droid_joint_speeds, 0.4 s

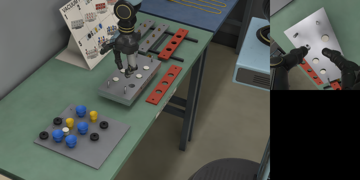R joints -26 37 -12 120 16 23 40, 598 147 134, 2 -2 -100, 79 -61 3, 34, tips 0 -30 176, 30 125 157, 0 28 177, -30 124 157. Torso joints 661. Base. Camera 104 1472 1144, 25 -75 -62, -93 -35 5

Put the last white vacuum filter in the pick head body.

[-0.28, 0.16, 0.02, -0.40, -0.09, 0.21, 0.10, 0.78, 0.000, 0.000, 0.000, 0.000, 0.000, 0.000, 0.000, 0.000, 0.000, 0.000, 0.000, 0.000, 0.000, 0.000, 0.000, 0.000]
